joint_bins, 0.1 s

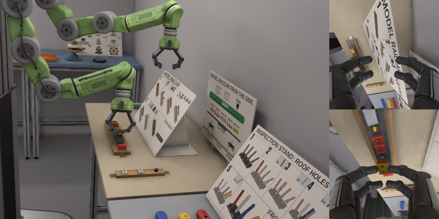R joints -19 8 7 95 100 148 128, 466 -148 73, 2 -32 -95, 100 7 0, 18, tips 18 -19 132, 18 15 131, -18 11 130, -18 -11 130. L joints -10 37 58 17 123 145 -46, 638 93 309, 0 -1 -100, 100 1 0, 47, tips 18 31 131, 18 -32 131, -18 -31 131, -18 31 131. Torso joints 832. Base. Camera 589 -1543 681, 3 94 -33, 100 0 9

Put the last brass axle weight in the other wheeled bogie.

128 128 127 128 129 126 130 5 128 128 128 128 128 128 128 128 128 128 128 128 137 124 134 126 128 128 119 94 128 128 128 128 128 128 128 128 128 128 128 128 128 128 128 128
